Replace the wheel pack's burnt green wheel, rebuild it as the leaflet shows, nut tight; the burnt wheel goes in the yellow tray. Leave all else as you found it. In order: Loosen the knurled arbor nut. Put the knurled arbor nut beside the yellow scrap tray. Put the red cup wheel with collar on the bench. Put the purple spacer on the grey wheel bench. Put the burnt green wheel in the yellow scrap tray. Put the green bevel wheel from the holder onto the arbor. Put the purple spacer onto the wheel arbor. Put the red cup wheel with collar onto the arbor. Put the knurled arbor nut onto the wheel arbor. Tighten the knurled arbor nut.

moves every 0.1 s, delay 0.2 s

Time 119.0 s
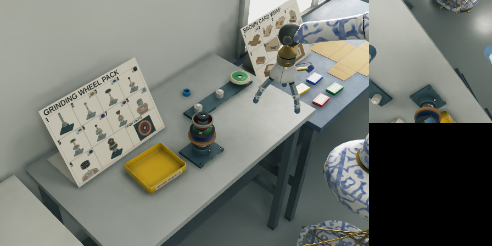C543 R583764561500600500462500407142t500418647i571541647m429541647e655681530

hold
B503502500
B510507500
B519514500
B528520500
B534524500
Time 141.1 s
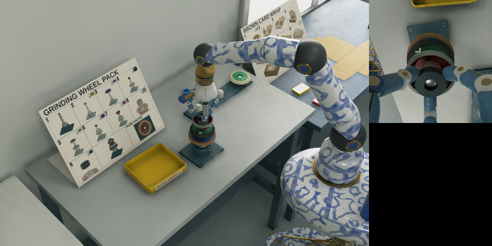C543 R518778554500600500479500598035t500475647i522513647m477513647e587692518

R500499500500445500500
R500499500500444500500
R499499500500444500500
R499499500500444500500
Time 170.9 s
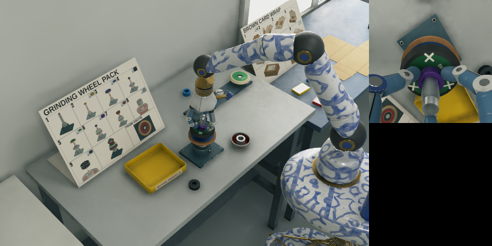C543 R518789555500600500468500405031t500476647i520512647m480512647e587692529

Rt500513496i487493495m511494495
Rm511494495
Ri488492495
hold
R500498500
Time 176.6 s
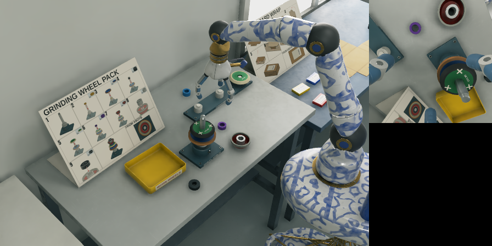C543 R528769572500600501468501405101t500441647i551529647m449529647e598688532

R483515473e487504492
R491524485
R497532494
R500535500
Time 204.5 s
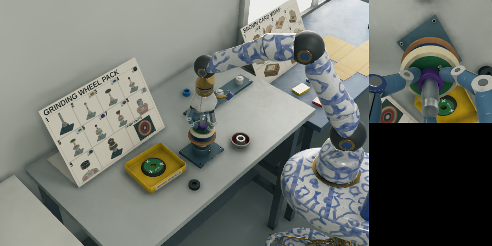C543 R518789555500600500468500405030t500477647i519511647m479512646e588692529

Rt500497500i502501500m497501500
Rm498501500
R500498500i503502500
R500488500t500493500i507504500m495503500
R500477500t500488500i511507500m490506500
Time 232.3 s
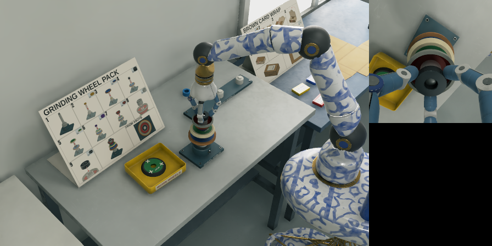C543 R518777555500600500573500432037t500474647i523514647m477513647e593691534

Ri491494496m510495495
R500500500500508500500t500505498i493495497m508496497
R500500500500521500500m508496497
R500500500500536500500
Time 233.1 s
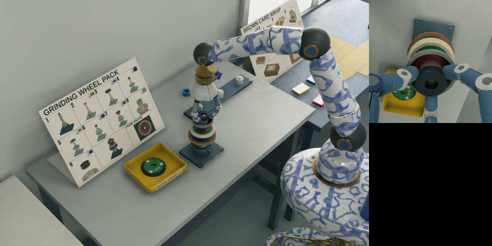C543 R517777555500600500531500405036t500475646i524512647m479513646e592690531

R500500500500559500500t500509497i488495496
R500500500500560500500m510494496
R500500500500560500500
R500500500500559500500
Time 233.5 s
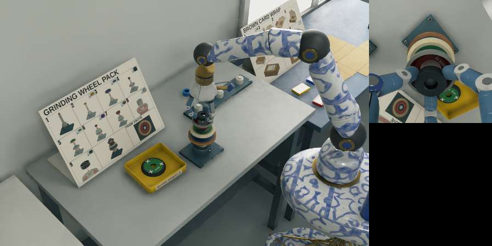C543 R518777555500600500446500416035t500474646i523512646m479513646e591690528

R500500500500559500500
R500500499500560500500
R500500499500559500500
R500500500500559501500
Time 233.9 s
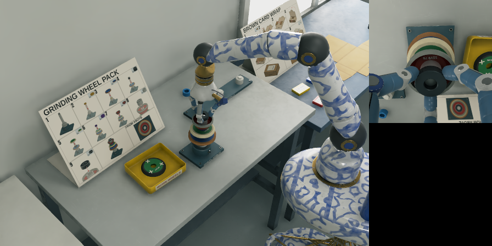C543 R518777555500600500401500489035t500475646i523512647m478513646e589691525

R500500500500559501500
R499500500500559500500e495502488
R499500500500560500500
R499500500500560500500
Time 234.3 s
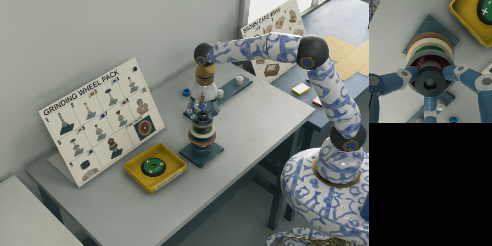C543 R518777555500600500429500570035t500475646i522513647m478513646e588691521

R500500500500560500500
R500500500500560500500
R500500500500559500500
R500500501500559500500
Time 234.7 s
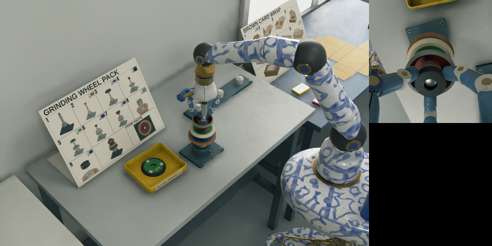C543 R518778554500600500510500599035t500475646i522513647m478513647e586692517

R500500501500560500500
R500500500500559500500
R500500500501559500500e492506484
R500500500501549500500t500504499i495497498m506497498
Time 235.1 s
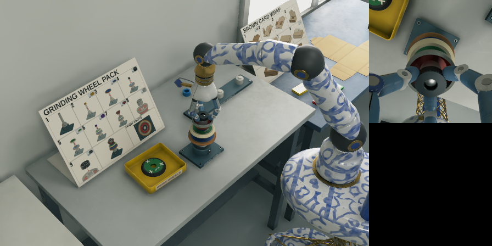C543 R518778554500600500584500554035t500475646i522513647m478513647e584693513

R500500500500531500500t500499500i499500500m500499500
Ri500501500m499500500
R500500501500495500500t500498500i501501500m498500500
R500500500500476500500t500498500i502501500m498501500
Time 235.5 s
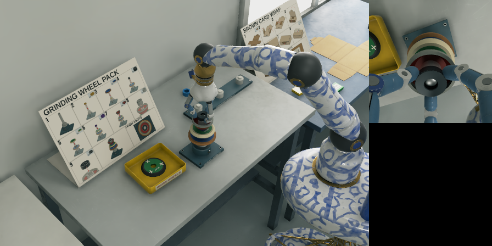C543 R518777554500600500599500488036t500474647i523513647m478513647e581695508

R500500500500457500500t500497500i503501500m498501500
R500500500500445500500i503501500m498502500
R500500500500442500500t500498500
R500500500500441500500
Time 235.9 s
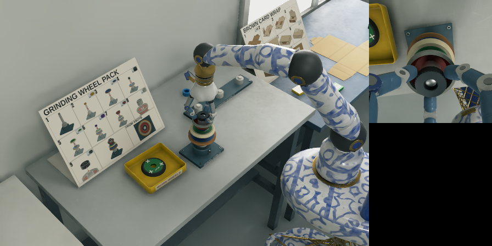C543 R518778555500600500598500520041t500471647i525514647m475514647e582694510

R500499500500441500500
R500499500500441500500
R500499500500441500500
R500500500500441500500
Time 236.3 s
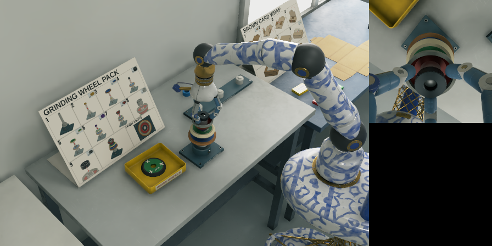C543 R518778554500600500546500589045t500469647i527515647m474515647e585692515

R500500501500441500500
R500500501500441500500
R500499500499441500500
R500499500500441500500
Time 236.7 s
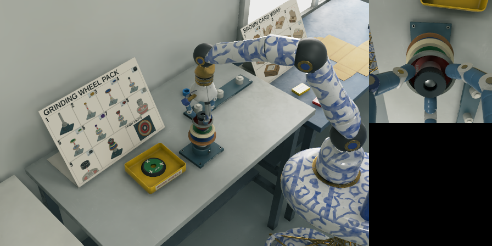C543 R517778555500600501461500592045t500469647i527515647m474515647e587691520

R500500500500441500500
R500500499500441500500
R500500500500440500500e502500505
R500500500500441500500
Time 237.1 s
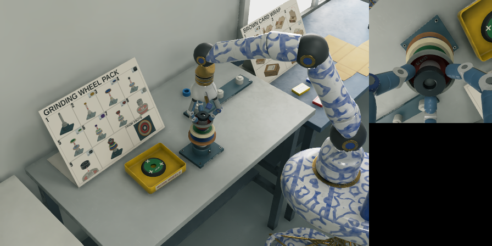C543 R517778555500600500404500528045t500469647i527515647m474515647e589690524

R500500500500441500500
R500499500500441500500
R500499500501441500500
R500500500501441500500
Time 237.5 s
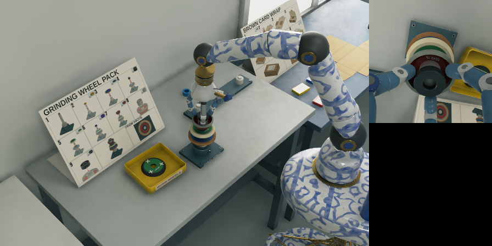C543 R517778555500600500418500442045t500469647i527515647m474515647e590690526

R501500500500441500500
R500500500500441500500
R500499500500441500500
R500499500500447500500t500505500i495497500m505497500
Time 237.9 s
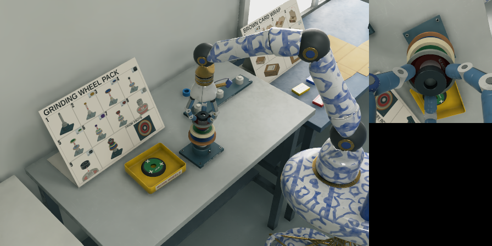C543 R517778555500600500493500400045t500469647i527515647m474515647e591690530

R500500500500457500500
R501500500500472500500t500505500i495497500m505497500
R500500500500487500500t500505500i499500500m505497500
R500500500t500502499i496498498m503498498
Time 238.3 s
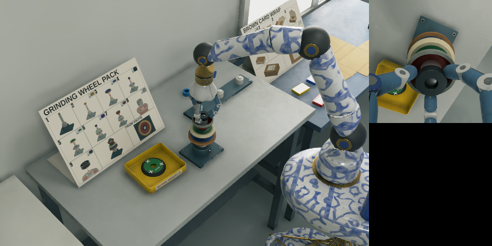C543 R517778555500600500565500424039t500473647i524514647m477514647e592691533

Rt500505498i492495497m508496497
Rt500506497i490493496m510495496
Ri491493496m509496496
R500500500500502500500t500508497i490493495m511495495
R500500500500514500500t500514494i483489491m518491491
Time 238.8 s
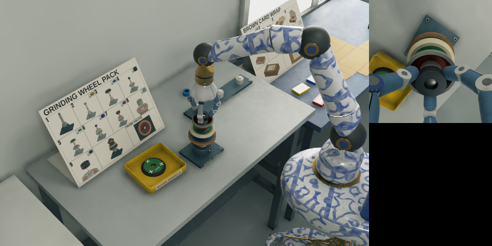C543 R518778555500600500573500432036t500474647i523514647m478512647e592691534

R500499500500528500500t500516493i480487489m521489489
R500499500500543500500i479488490
R500499500500554500500t500517493i477488489m521487489
R500499500500559500500t500519491i474487486m523486487
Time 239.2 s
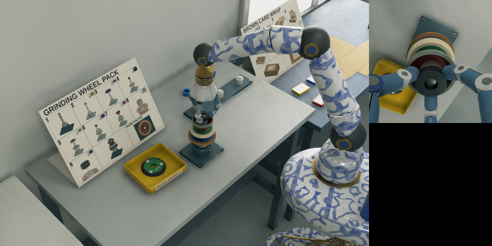C543 R517778555500600500557500418034t500475646i523512646m479513646e592691533

R500499500500559500500t500521490i472486484m525484485
R501499500500559500500t500522489i471485483m526484484e497500489
R501499500500560500500
R500499499500560500500
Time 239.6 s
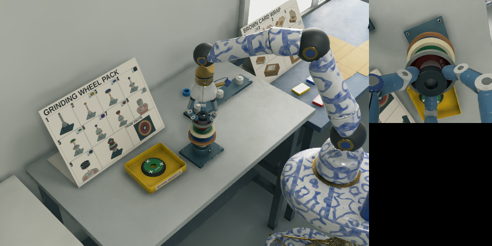C543 R517778555500600500477500403034t500475646i523512646m480512646e591690530

R500499500500560500500
R500499499500559500500
R500499499500559500500
R500499499500560500500
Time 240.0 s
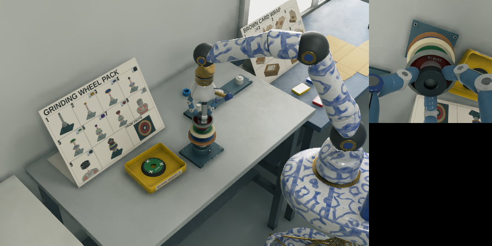C543 R518778555500600500410500457033t500475646i522512646m480512646e590691526

R500499499500560501500
R500499500500559501500
R499499500500559500500
R499499500500560500500
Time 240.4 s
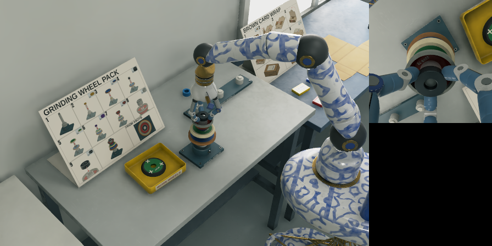C543 R518778555500600500410500543033t500475646i522512646m479512646e589691523

R499499500500560500500e495502488
R499500500500559500500
R499500500500559500500
R499499500500560501500
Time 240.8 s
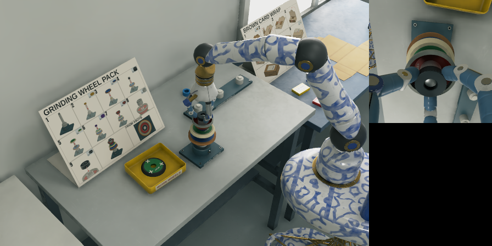C543 R518778555500600500477500597033t500475646i522512646m479512646e587692519

R499499500500560500500
R499500500500559500500
R499500501501559500500
R500500501501560500500
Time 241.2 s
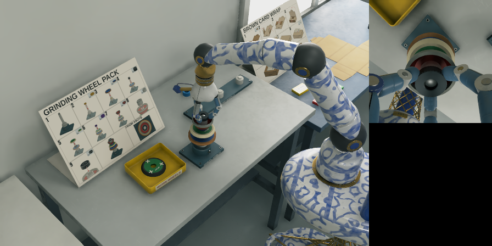C543 R518778554500600500561500579033t500476646i522512646m479512646e585693514

R500500501500557500500t500517493i478488489m521487489e493506486
R500499501500540500500t500506498i492496497m507495497
R500499501500521500500t500499500i500501500m499500500
R500500501500503500500t500499500i501500500m499500500
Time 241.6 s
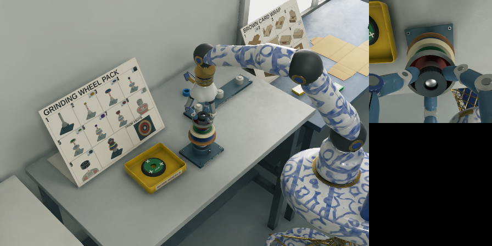C543 R518778554500600500600500504033t500476646i522512646m479512646e582695509

R500500501500487500500t500498500i501501500m499501500
R500500500500467500500t500498500i502501500m499501500
R500500500500451500500t500497499i503501499m499502499
R501500500500444500500t500498499m499501499
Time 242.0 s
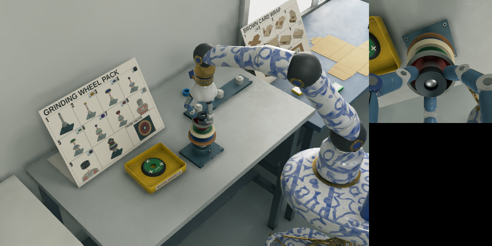C543 R517778555500600500600500495038t500473646i524514647m476513647e581695508

R500500500500443500500t500499500i501500500
R500500500500443500500i501501500m498501500
R500500500500443500500t500499501
R500500500500443500500
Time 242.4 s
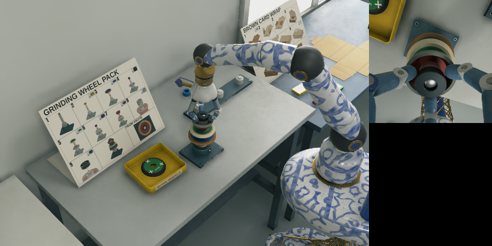C543 R518778555500600500575500567043t500471645i526515646m475515646e584693513

R500499500500442501500
R500499500500443500500t500499500
R501500500500443500500
R500500500500443500500
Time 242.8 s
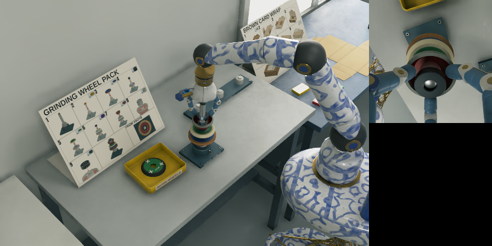C543 R517778555500600500498500600045t500470646i527516646m474515646e586692518

R500499500500443500500
R500500500500443500500
R500500500500443499500
R500500500500443499500e501500505
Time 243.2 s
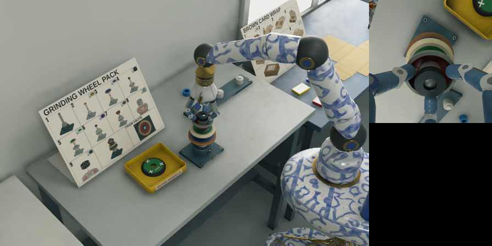C543 R518778555500600500423499564045t500469646i527516646m474515646e588691522

R500500500500443500500
R500500500500442500500
R500499501500443500500t500502500i498499500m501499500
R500499500500443500500t500504500i497498500m503498500
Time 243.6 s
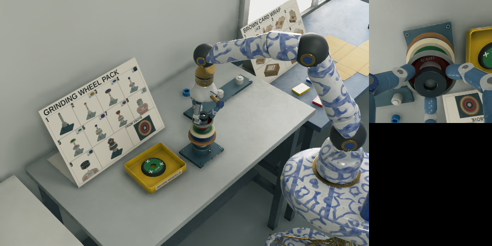C543 R518778554500600500401500483046t500469646i527516646m474515646e589691525

R500499500500445500500t500504500i497498500
R500500500500453500500t500504500i497498500m503498500
R500500500500464500500t500499500i497498500m503498500
R500500500500480500500t500499500i501500500m503498500
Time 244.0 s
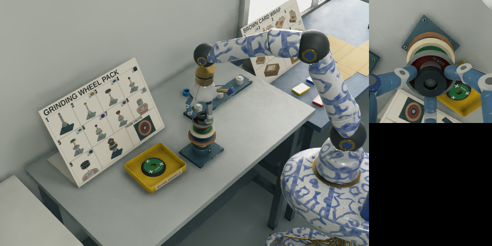C543 R518778555500600500447500415040t500472646i524514646m476514646e591690528

Rt500501500i499499500m501500500
Rt500510497i489493496m511495496
R500500500500500500500t500517494i480488491m519490491
Rt500514495i483490492m516491492
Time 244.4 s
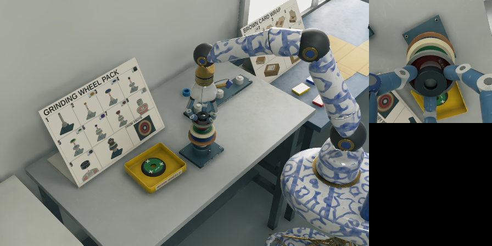C543 R517778555500600500479500402039t500472646i524514647m477513646e591690530

R500499500500502500500t500515493i481489490m519489490
R500499500500511500500t500515493i480488490
R500499500500523500500t500516493i480488489m519489490
R500499500500538500500i479488489
R500499500500549500500i478488489m520488489
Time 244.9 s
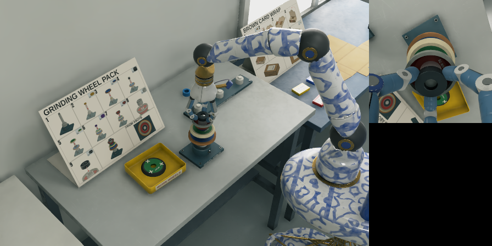C543 R517778555500600500473500404034t500475646i522513646m479512646e591691530

R500499500500553500500t500519492i476487487m522487487
R500499500500555500500t500521490i473485484m525485485
R500499500500555500500
R500499499500555500500
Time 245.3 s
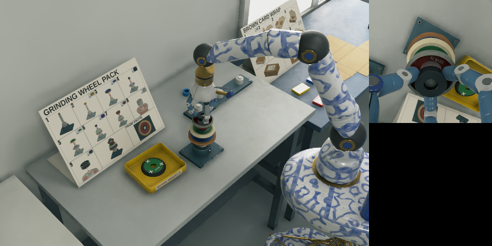C543 R518778555500600500419500441034t500475646i522513646m479512646e590691527

R500499499500555500500e496501489
R500499500500555500500
R500499500500554500500
R500499500500555500500
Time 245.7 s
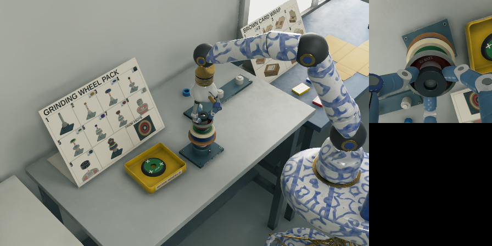C543 R518778555500600500402500520033t500475646i522513646m479512646e589691524

R500499500500555500500
R500499500500553500500
R499499500500546501500
R499499500501537500500
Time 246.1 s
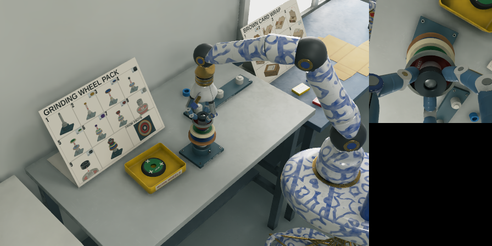C543 R518778555500600500448501585033t500475646i522513646m479511646e587691520

R500499500500528500500
R499499500500522500500
R500499500500519500500
R499499500500518500500
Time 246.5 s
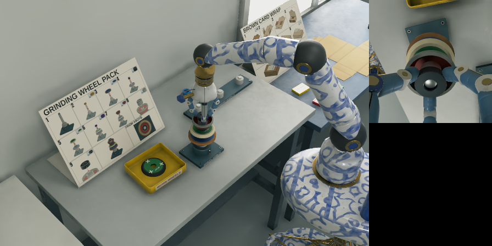C543 R518778555500600500503500600033t500475646i521513646m478511646e586692518

R499499500500518500500
R500499500501518500500
R500499500501518500500
R500499501500518500500
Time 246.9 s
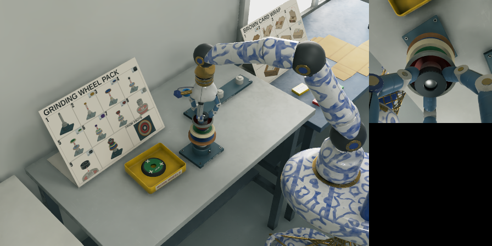C543 R518778555500600499531500595033t500475646i521513646m478511646e585692516

R499499501500518501500
R499499501500519501500
R499499501500519500500
R499499501500519500500e496503493
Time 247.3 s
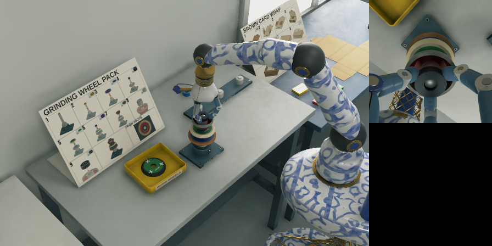C543 R518778554500600500555500583033t500475646i522512646m479512646e585692515

R499499501500519500500i473488485
R499499501500518500500
R499499501500514500500i471489484m523482485
R500499501501509500500
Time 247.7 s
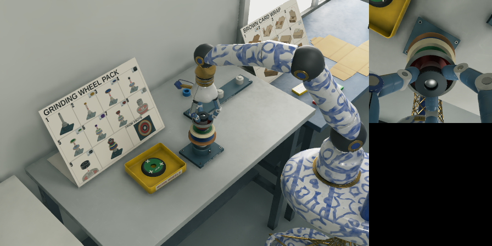C543 R518778554500600500576500565034t500475646i523511646m480514646e584693513

R500499501501507500500i470491484m522479484
R500499501500507500500i470492484
R500499501500507500500i469493484m521478485
R500499501500507500500
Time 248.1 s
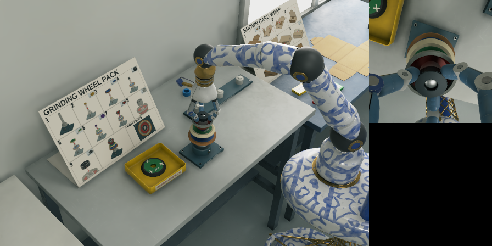C543 R518778554500600500585500552034t500476646i524510646m481516646e583694512

R500499501500507500500m520476484
R500499501500507500500
R500499501500507500500i468495484
R500499501500507500500
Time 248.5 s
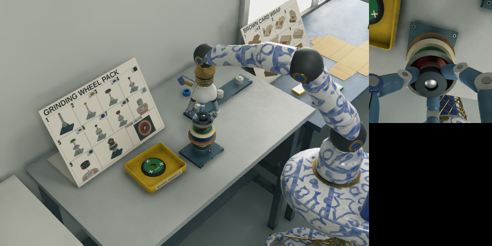C543 R518778554500600500590500544033t500476646i523510646m481515646e583694511

R500499501500507500500m520475484
R500500500500498500500
Ri468497484m519474484
hold
